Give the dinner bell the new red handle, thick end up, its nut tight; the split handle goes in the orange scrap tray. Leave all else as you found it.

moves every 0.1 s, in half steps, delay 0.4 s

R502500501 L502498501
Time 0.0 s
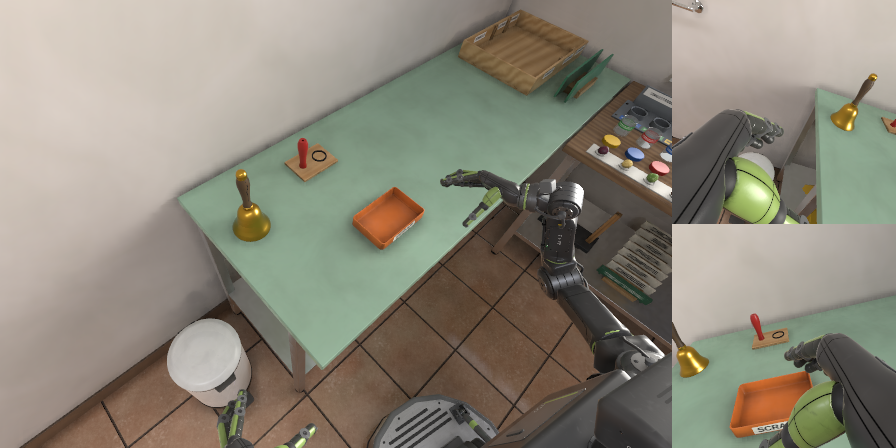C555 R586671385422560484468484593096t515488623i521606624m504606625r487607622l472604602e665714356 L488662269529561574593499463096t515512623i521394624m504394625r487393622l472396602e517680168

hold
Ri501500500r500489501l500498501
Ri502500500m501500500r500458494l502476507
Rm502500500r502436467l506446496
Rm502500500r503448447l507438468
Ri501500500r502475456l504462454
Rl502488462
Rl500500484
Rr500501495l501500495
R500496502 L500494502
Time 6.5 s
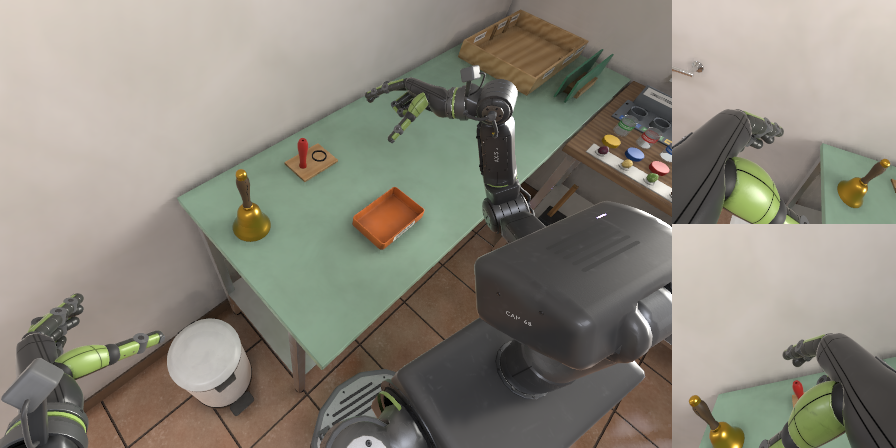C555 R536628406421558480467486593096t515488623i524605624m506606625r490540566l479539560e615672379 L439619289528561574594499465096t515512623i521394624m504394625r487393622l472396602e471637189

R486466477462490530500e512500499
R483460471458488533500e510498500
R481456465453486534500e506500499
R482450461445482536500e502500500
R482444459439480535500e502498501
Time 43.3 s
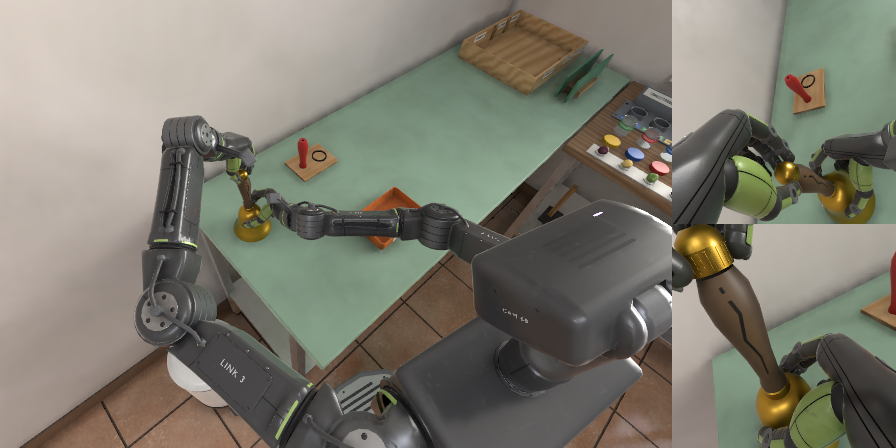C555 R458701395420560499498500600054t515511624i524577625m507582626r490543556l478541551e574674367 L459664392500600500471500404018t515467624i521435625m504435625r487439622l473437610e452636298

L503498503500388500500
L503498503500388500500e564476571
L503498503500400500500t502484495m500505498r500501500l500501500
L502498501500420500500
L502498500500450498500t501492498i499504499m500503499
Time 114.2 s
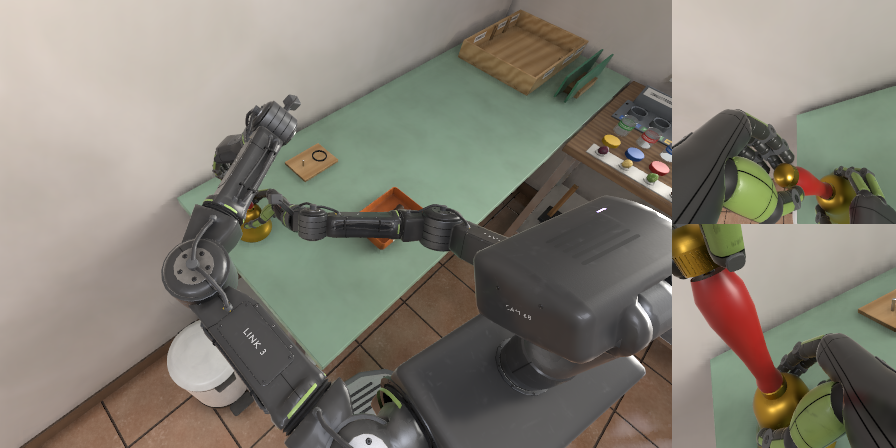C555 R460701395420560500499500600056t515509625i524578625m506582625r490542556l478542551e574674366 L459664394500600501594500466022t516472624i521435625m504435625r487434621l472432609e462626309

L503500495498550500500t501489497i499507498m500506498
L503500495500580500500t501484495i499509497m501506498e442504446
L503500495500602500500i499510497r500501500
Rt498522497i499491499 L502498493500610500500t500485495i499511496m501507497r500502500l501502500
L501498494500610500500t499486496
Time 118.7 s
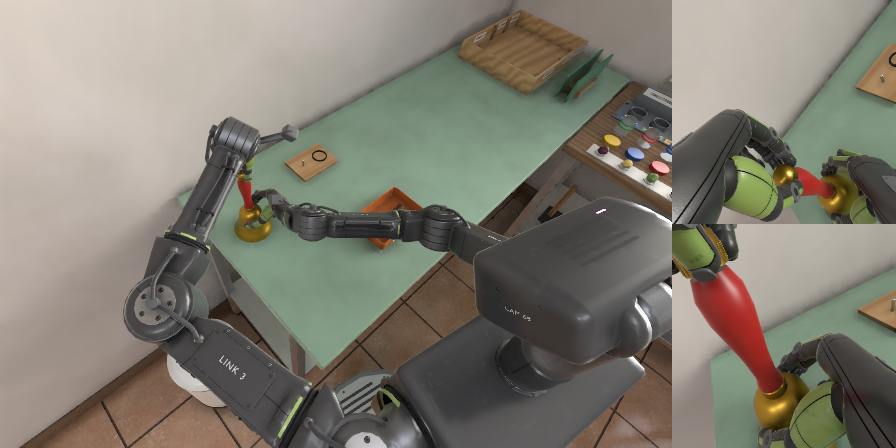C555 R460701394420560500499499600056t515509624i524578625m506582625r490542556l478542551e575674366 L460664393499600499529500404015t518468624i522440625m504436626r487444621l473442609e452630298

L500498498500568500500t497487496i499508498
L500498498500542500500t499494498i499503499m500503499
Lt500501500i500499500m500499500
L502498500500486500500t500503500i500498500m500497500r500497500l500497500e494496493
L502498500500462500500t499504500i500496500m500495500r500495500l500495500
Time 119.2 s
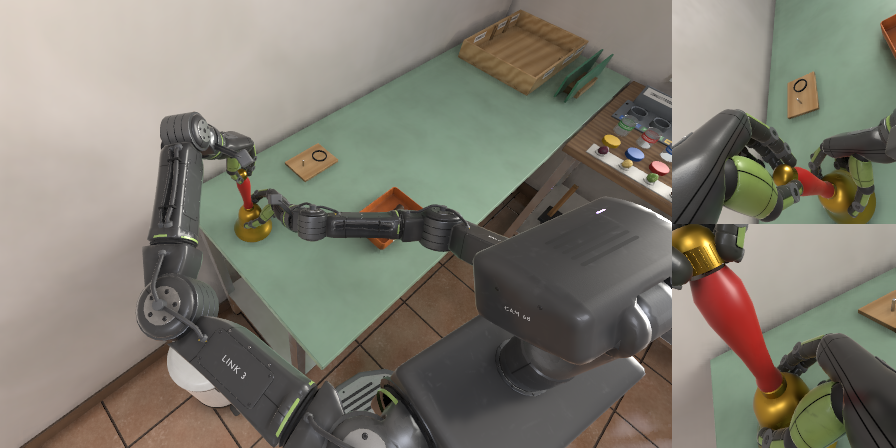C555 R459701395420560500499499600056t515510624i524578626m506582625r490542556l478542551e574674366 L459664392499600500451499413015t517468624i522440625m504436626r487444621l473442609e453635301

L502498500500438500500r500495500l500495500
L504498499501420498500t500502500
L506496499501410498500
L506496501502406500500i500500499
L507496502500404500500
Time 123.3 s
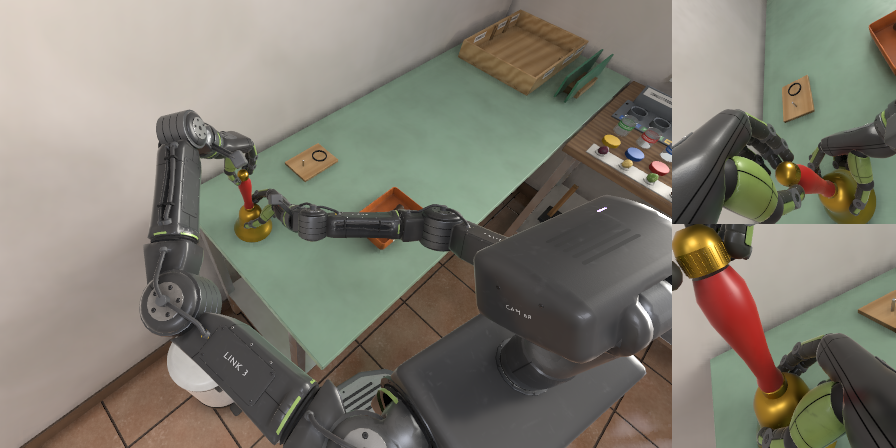C555 R460701394420560500499499600055t515510624i524578626m506582625r490542556l478542551e575674366 L459664393500600500455500411025t516473624i521433625m504432625r487437621l472435610e454634302

L505498503500400498500
L505498505500392498500i500499500
L505498503500388500500
L505498503500388500500t499497500i500502500m500503500r500503500l500504500
L504498501500404500500t499496500i500504500m500505500r500505500l500506500
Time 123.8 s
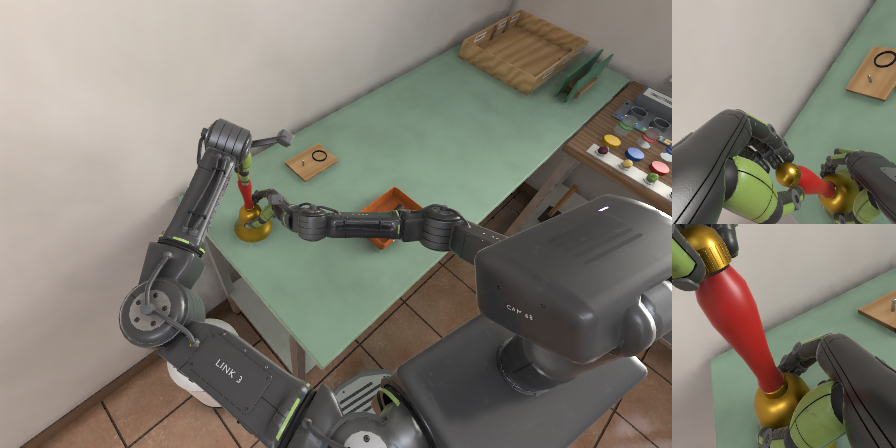C555 R459701394420560500499499600055t515510624i524578626m507583625r490542556l478542551e575674366 L460664393500600500536500407026t516474624i521433625m504432625r487432621l472429610e451631296

L504498499500428500500e562490553
L503500497498460500500t500497500i500504500m501500500r500505500l500506500
L503498497498488500500t500501500i500502500r500505500l500506500
L503498497500516500500t501496499m500503499l501504500
L501498498500540500500t501491497i500505498m500506498
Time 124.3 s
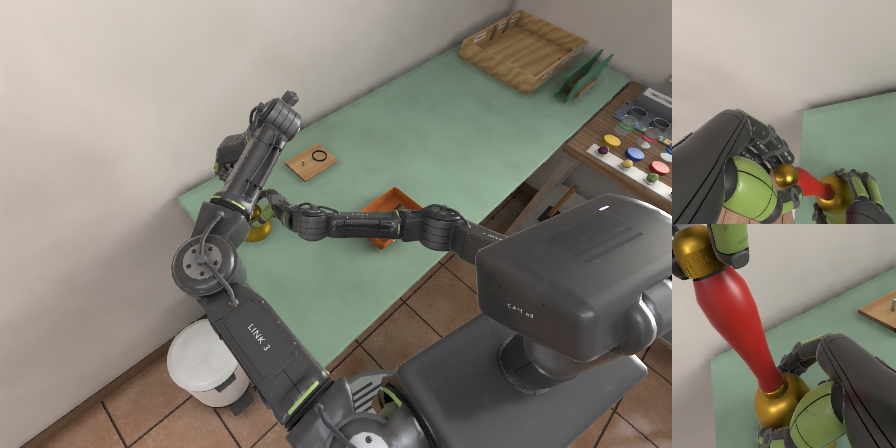C555 R460701394420560500499499600055t515510624i524578626m507582625r490542556l478542551e574674366 L460664394500600501597500475021t515471624i521435625m504434626r487435622l472433610e464627312

L503498495500570500500t501494499i500503499m500504499
L503498495498598500500t500493498i500504498e436508437
L503498495500610500500t500492498i499505499m500503499
L503498495500612500500t499490497i499506498m500504499
L501496496500606500500t499489496i499507498
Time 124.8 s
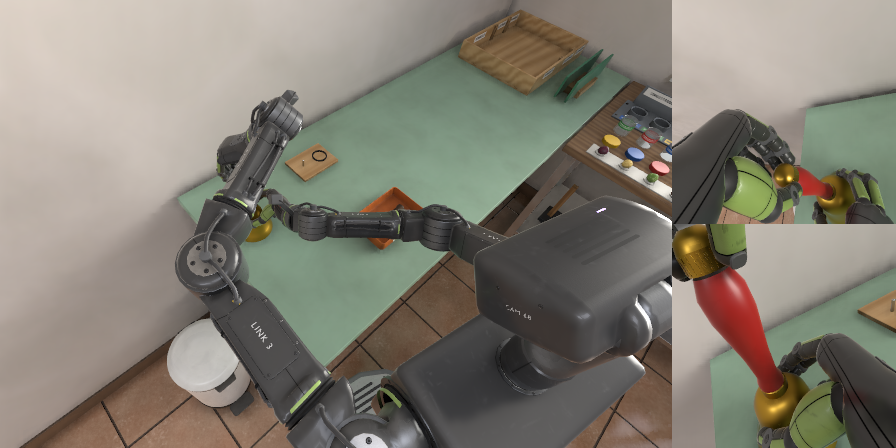C555 R460701395420560500499499600055t515510624i524578626m507582625r490542556l478542551e575674366 L460664394499600500594501466018t516469624i521437625m504435625r487441621l473439610e465627313

L499496496500598500500t499487496i500508497m501505498
L499498496500594500500i500509497
L497498497502594500500t499486496m501506498r500501500
L500498498502592500500m500506498
L500498498500578500500
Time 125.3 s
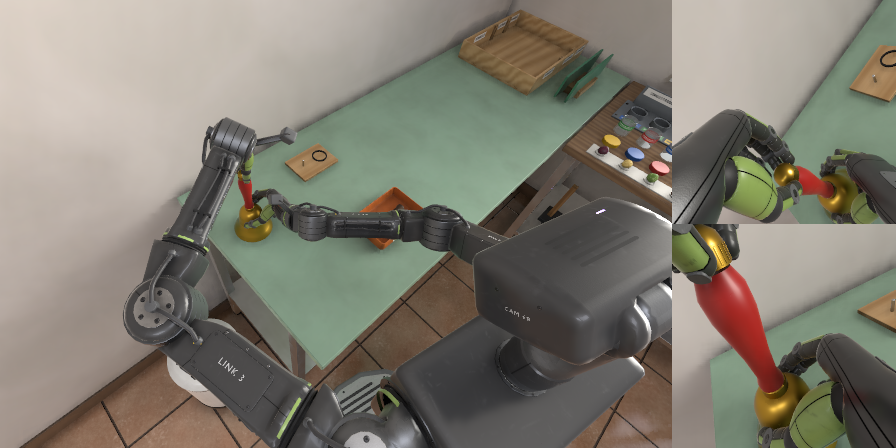C555 R460701395420560500499499600055t515510624i524578626m507582625r490542556l478542551e575674366 L460664393499600499524499403017t516468623i521436625m504435626r487441621l473439610e451631297

L501498498500560500500t499490497i499507498m500504498
L501498498500534500500t500497499i500502499m500501499
L502498500500508500500t500501500i500499500m501499500r500498500l500499500
L502496500500478500500t500503500i500497500m501497500r500496500l500497500e489492488
L504498499500454498500
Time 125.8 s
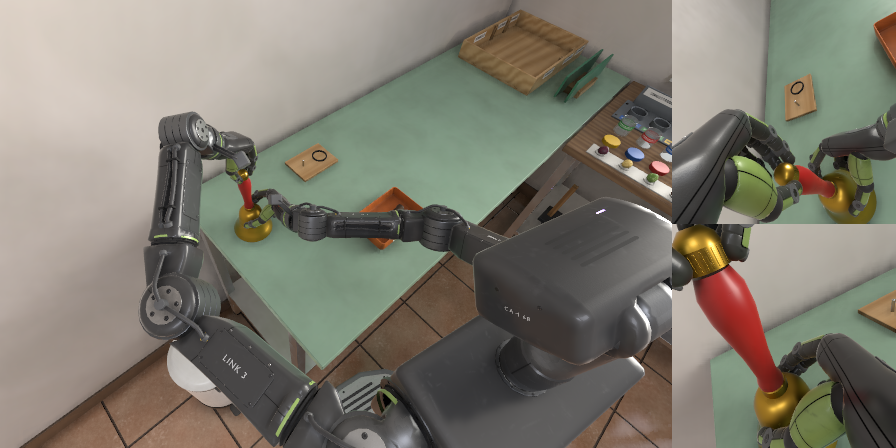C555 R459701395420560500499499600055t515510625i524578626m507583625r490542556l478542551e574674366 L459664393499600500448500415017t516468624i521437625m504436625r487442621l473439610e454635301

L503496497500432498500m500498500r500498500
L506498499500416498500
L506496501500408500500
L507498502500406500500
L507498502502404500500
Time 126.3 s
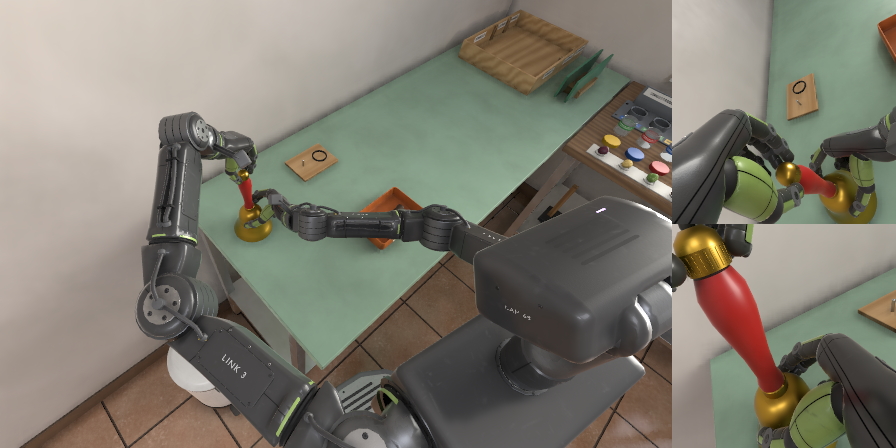C555 R460701395420560500499499600055t515510624i524578626m507583625r490542556l478542551e574674366 L459664393500600500460500408023t517471624i521433625m505433625r487438621l473437610e453634300

L505498503501396498500
L505498503500390498500t499502500r500494500l500493500
L503498503500388500500
L505496503500394500500t499497501i500503501m499505500r500505500l500506500
L504498501500414500500t499497501r500505500l500506500
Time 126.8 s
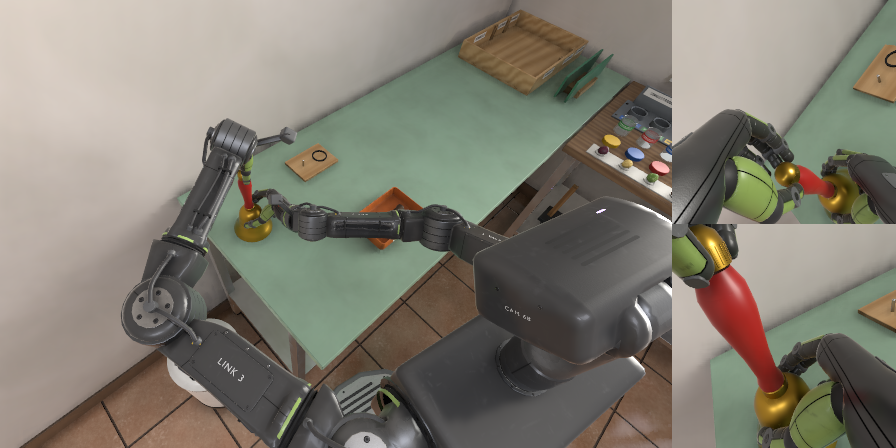C555 R460701395420560500499499600055t515510625i524578626m507583625r490542556l478542551e575674366 L460664393499600500544500410024t517471624i521433625m505432625r487438621l473436610e451630297

L504498499498440500500i500504500m500505500r500505500l500506499
L503500497498470500500t499495500i500506500m500500499r500505500l500507499
L503500495500500500500t500500499i500506500l500506500
L503500495500528500500t501495499i500503499m500503499r500502500l500501500
L501498496498552499500t501489497i499506498m500506499e462500468
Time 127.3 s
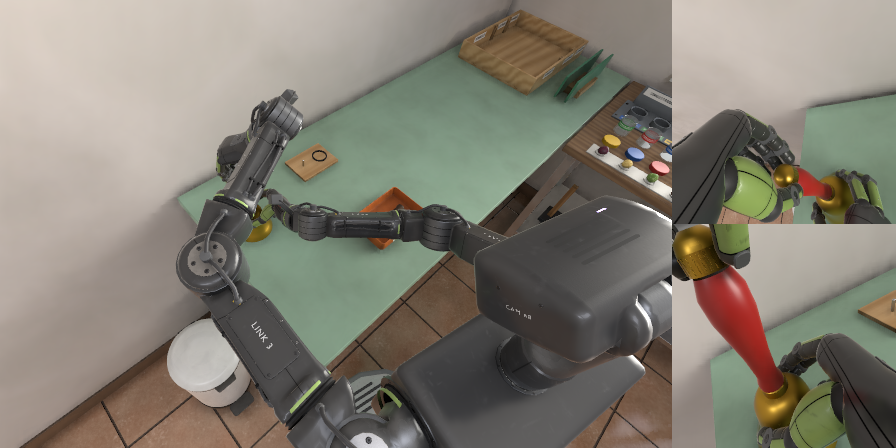C555 R460701395420560500499499600055t515510625i524578626m507583625r490542556l478542551e574674366 L460664394499600501598501478020t515470625i521435626m504435626r487439622l473438610e465627313

L503498495498582499500t501482494i499508496m500507498
L503498495500604500500i499509497
L501498494500612500500i500510497m501507498r500501500l500501500e441516434
L499496494500610500500t498485495l500501500
L499496494502604501500
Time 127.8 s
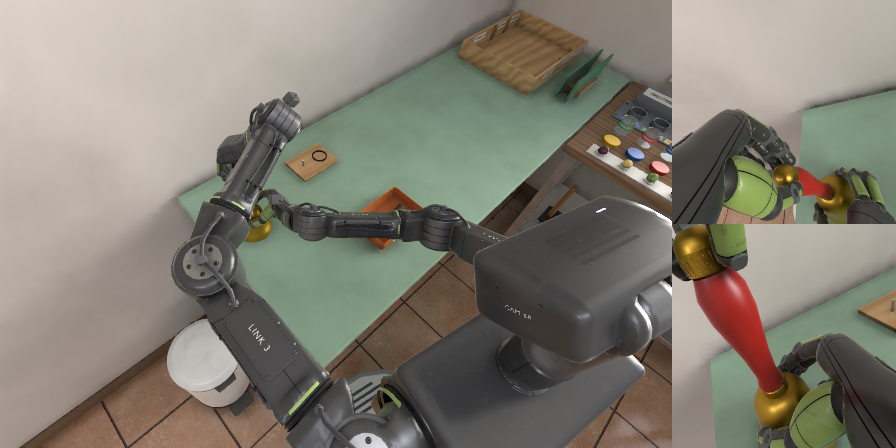C555 R460701394420560500499499600055t515510625i524578626m507583625r490542556l478542551e575674366 L460664394500600500591500460017t517468624i521437626m504436625r487442622l472441609e464627312

L499498496502598500500
L497496497500594500500
L497498497500594500500
L498498499502588500500
L500498498502574500500
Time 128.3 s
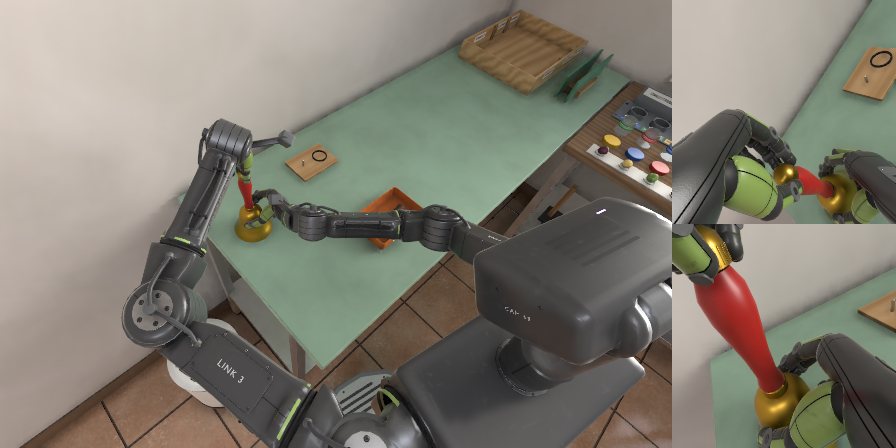C555 R460701394420560500499499600055t515510625i524578626m507582625r490542556l478542551e575674366 L460664393499600500517500401015t517467624i522438626m504436626r487443622l472441609e451632297

L500498498500552500500t498491498i499505499m500504499
L502498500t500499500i500501500m500501500
Lt500502500i500498500m500498500r500498500l500498500
Lt500504500i500496500m500496500r500495500l500495500
Li500496500m500495500r500495500l500495500
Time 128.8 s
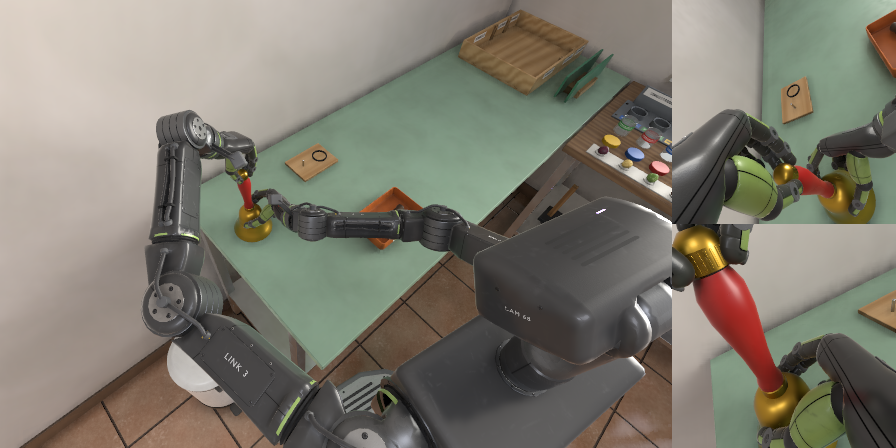C555 R459701394420560500499499600055t515510625i524578626m507582625r490542556l478542551e574674366 L459664392500600500445500417016t517467624i522438626m504436626r487443622l472441609e454635302

Lt499503500m500497500
Lm500499500
L504496499500490500500i500499500r500497500l500497500
L504496499500470500500t499501500m500501500r500494500l500493500
L503498497502446500500i499499499l500494500e469500464
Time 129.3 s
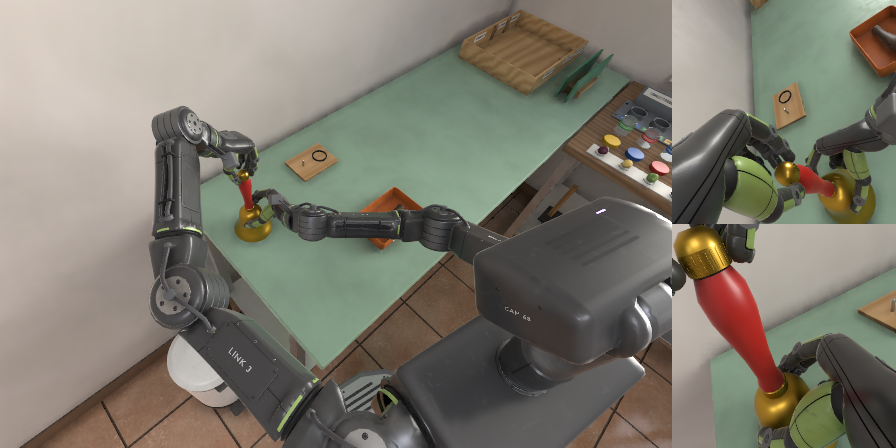C555 R460701394420560500499499600055t515510625i524578626m507583625r490542556l478542551e574674366 L459664393500600500440500420025t517472624i522433626m504431626r487438622l472437609e457635305

L504498499502424500500t498501500
L506496499502412500500m500501499
L508498500500408500500t499501500
L507496502500406498500
L507498504501400498500
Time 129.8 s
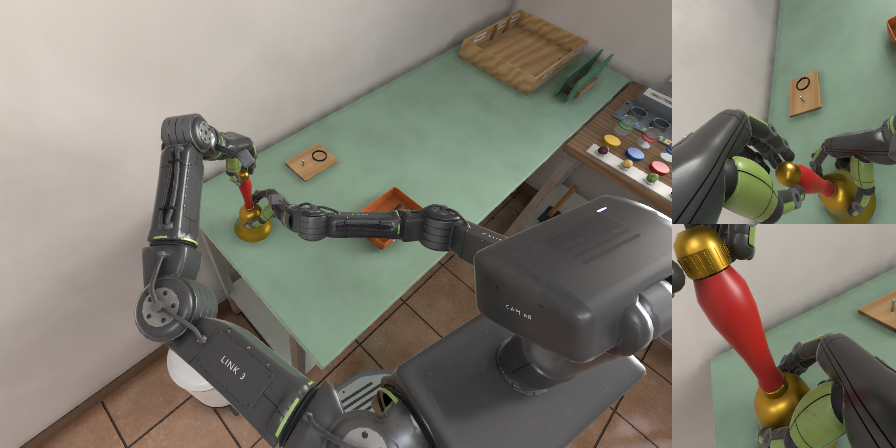C555 R460701394420560500499499600055t515510625i524578626m507582625r490542556l478542551e575674366 L459664393500600500466500406026t516473624i522432625m504432626r487432622l472430609e453635300

L505498505502394500500
L503498503500390500500
L503496503500386498500t500499500r501502500l500501500
L504498501500400500500t500495500i500504500m500504500r501505500l500505500
L504498499498424500500r500505500e564490555
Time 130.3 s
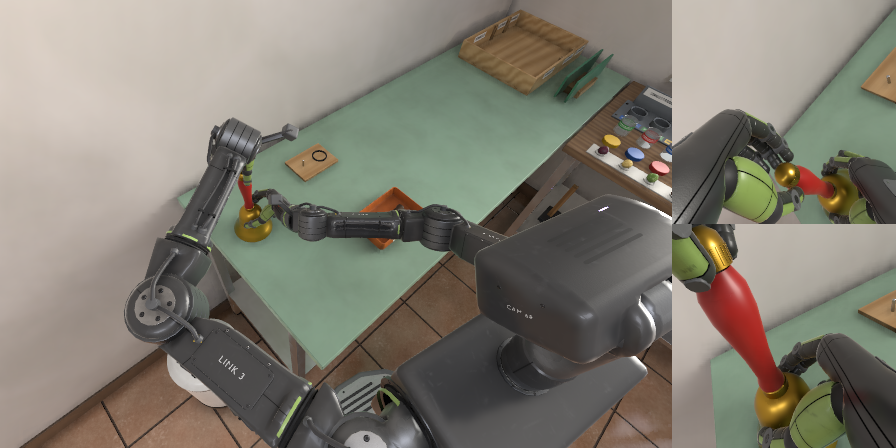C555 R459701394420560500499499600055t515510625i524578626m507583625r490542556l478542551e575674366 L460664393500600500551500414027t515474624i521432625m504433625r487432622l472430609e452631298

L501498498498454500500t500496500i500504500m500504500r500505500l500505500
Lt500501500i500504500m500499500r500505500l500505500
L503498497500510500500i500504500r500505500l500505500
L503498497500536500500t500496499i500501500m500502500r500502500l500502500
L503498495500566500500t501489497i500504498m500504499e448504455
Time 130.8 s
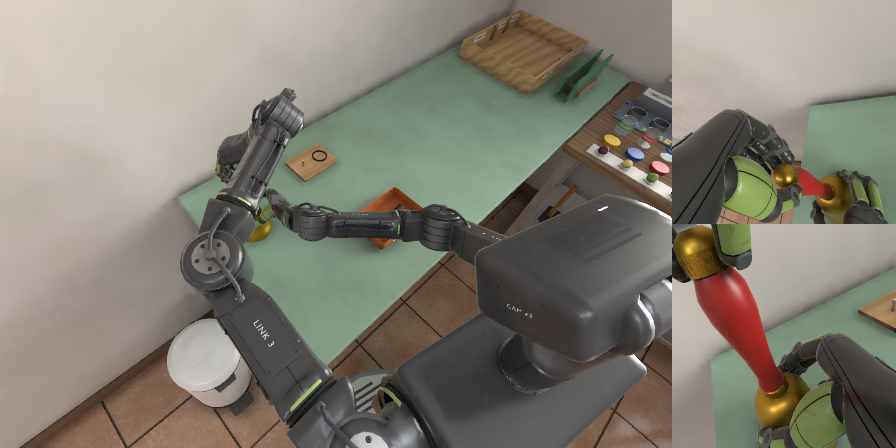C555 R459701394420560500499499600055t515510625i524578626m507583625r490542556l478542551e574674366 L460664394500600500598501482021t515471624i521435625m504435625r488437622l472434609e467627314

L503500495500592500500
L503498495498608500500t500493499
L501498496498612500500t499492498m501503499
L501498496500608500500t499491498i499506499m501504499e461518450
L499498496502600500500t499489496
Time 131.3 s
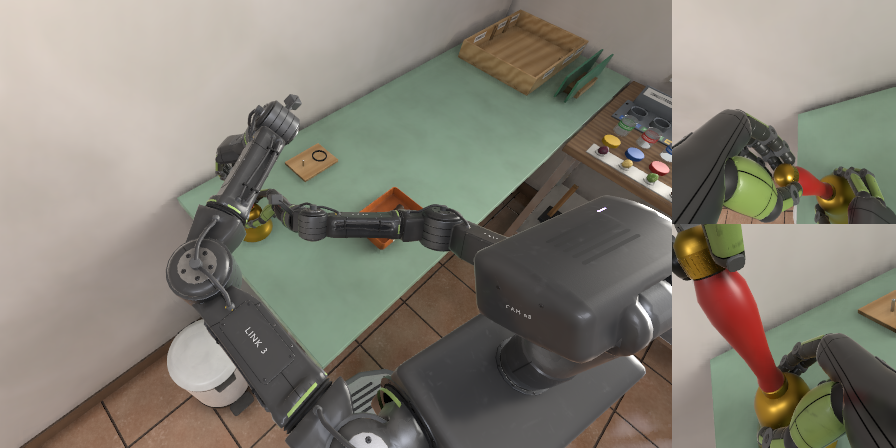C555 R460701395420560500499499600055t515510625i524578626m507583625r490542556l478542551e575674366 L460664394499600500588501453018t516469624i521436625m503435625r488441622l472438609e463628310

L499496496502596500500t499487496i499508498m500505498
L497498497500594500500t499486495
L498498499500592500500i500509497m500506498
L500498498502582500500t498487496
L500498498500566500500t498489497i499507498m501505499
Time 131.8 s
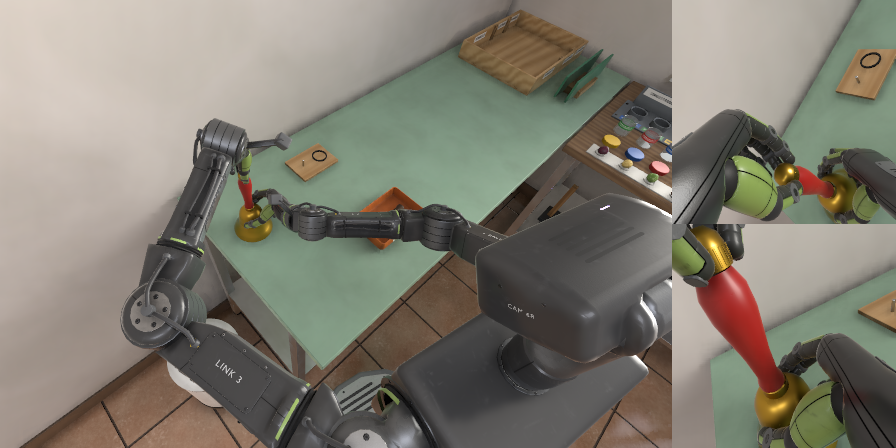C555 R459701395420560500499499600055t515510625i524578626m507583625r490542556l478542551e574673366 L460664393499600499510500401017t517468624i521436625m504435626r488441622l472438609e451632296

L502498500500538500500t499495499i499503499m500502499
Lt500501500i500499500m500499500r500499500l500499500
L501498498500484500500t500502500i500497500m500497500r500497500l500497500
L501498498500460500500t500503500i500497500m500496500r500496500l500496500
L504498499500436498500m500498500
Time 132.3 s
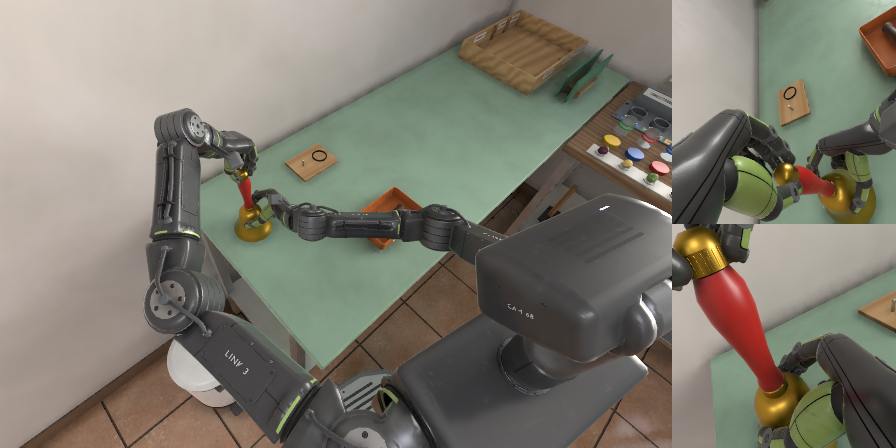C555 R459701395420560500499499600055t515510625i524578626m507583625r490542556l478542551e574674366 L459664393499600500442500419017t517468624i521437625m504435626r488441622l472438609e455635303

L506498501500418498500e477490464
L506496501500408500500
L506496501500406500500t499501500r500495500l500495500e499490496
L507492502502406500500
L507500502501398498500t499501500
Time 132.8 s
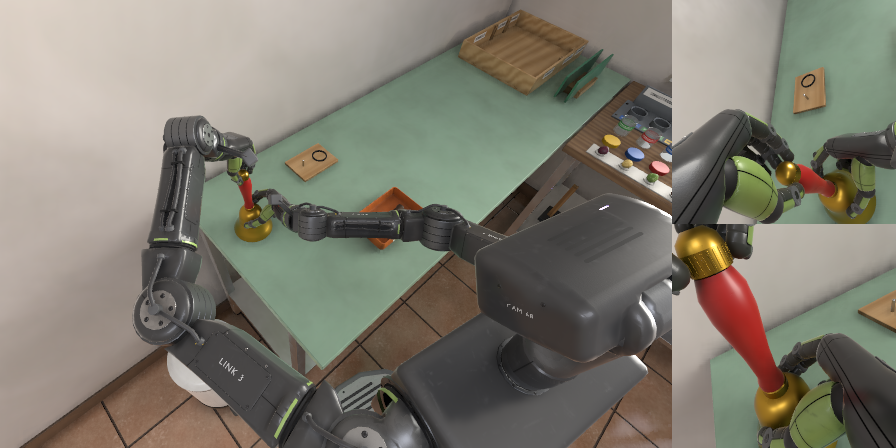C555 R459701395420560500499499600055t515510625i524578626m507583625r490542556l478542551e574674366 L459664393500600500472500404024t517471624i521433625m503432625r488437622l472434609e452636299

Rt502520497i499489498m499489498 L505500503501390498500t499502500
L505498503500388500500e557480567
L503500503498392500500t499496500i500504500m501505500r500506500l501505500
L504498501500410500500t499496500
L504500499498434500500i500504500m500506500r500506500l500505500
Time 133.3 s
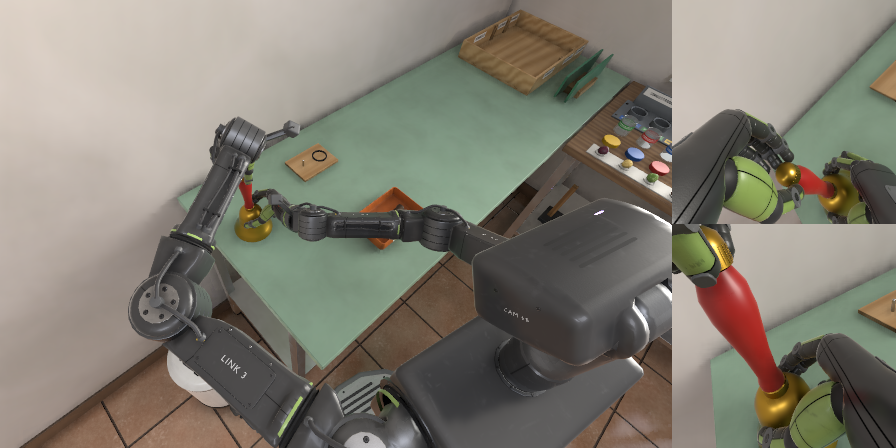C555 R459701394420560500499499600055t515510625i524578626m507583625r490542556l478542551e575675367 L460664393500600500558500418025t516472624i521433625m503432625r488432622l472430609e452631299

L503498497498464499500t500502500i500504500m500501499r500506500l500505500
L503500497498492500500i500505500r500506500l500505500
L503500495500522500500t500499500i499500500m500502499r500504500l500505500e482496484
L503498495500548500500t501492499i500502499m500504499
L503498495500576500500t501486497i499506498m500506499
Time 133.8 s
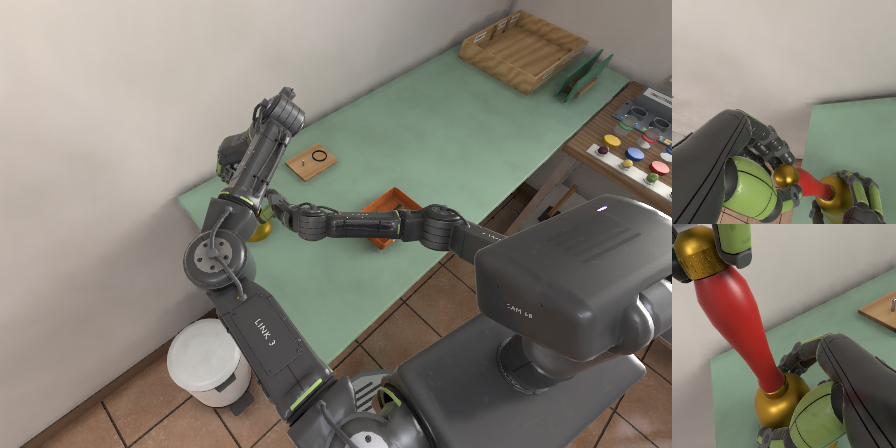C555 R459702395420560500499499600055t516510624i525577625m506582625r490542556l478542551e574674366 L460664394499600500599501484020t515471624i521436625m504435626r488438622l472435609e467628315

L503498495500600500500t501485495i500508497m500506498
L501498494498610500500t500484495i500509497
L501496494500612500500t499485495e454518445
L499496496500606500500t498486496m501506498
L499496496502598500500
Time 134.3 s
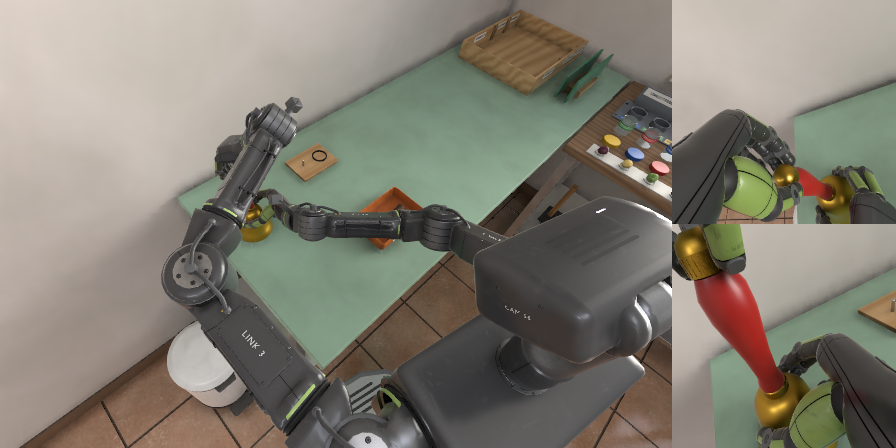C555 R460701395420560500499499600054t516510624i524577625m506582625r490542556l478542551e575674366 L460664394500600500584501446017t516469624i521438625m504436626r488443622l472440609e461628309

Rt500521498i498491499m500490499 L497496497502594500500
L497498497500594500500
L498498499500588500500
L500498498502576500500
L500498498500556500500t498491497i499505498m500505498
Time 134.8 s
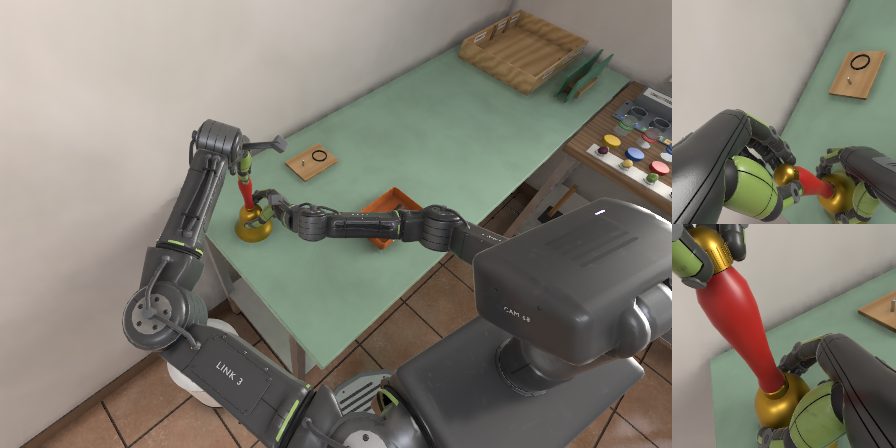C555 R460701394420560500499499600054t516510624i524577625m506582625r490542556l478542551e575675366 L460664393500600499503500400016t517469624i522438625m504436626r488443622l472440609e451633296

L501498498500528500500t500498500i500501500m500501500
Lt500502500i500498500m500498500r500498500l500498500
Lt500503500i500497500m500496500r500496500l500496500
Lt500504500i500497500m500496500r500495500l500495500
Li500498500m500497500
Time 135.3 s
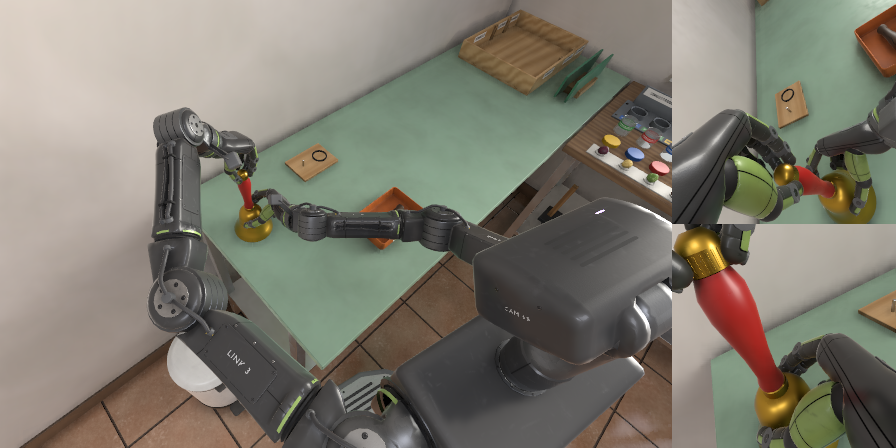C555 R459701394420560500499499600055t516510624i524577626m506582625r490542556l478542551e574674366 L459664393500600500441500419017t517469624i522438625m504436626r488443622l472440609e456635304

Lt500502500
hold
hold
L502498500
hold
hold
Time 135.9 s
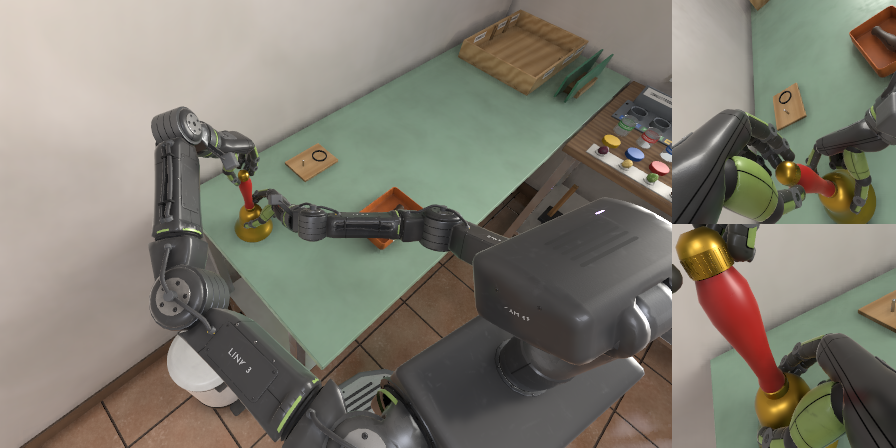C555 R459701394420560500499499600054t515510624i524577626m506582625r490542556l478542551e574675366 L459664392500600500440500420027t517473624i522433625m504431626r488438622l472435609e457635305

L504498499500478500500
L504498499500454500500e474502467
L506498499500430500500
L506496499500414500500t499500500r500496500l500495500
L506498501502408500500r500494500l500494500
L507496502502408500500r500494500
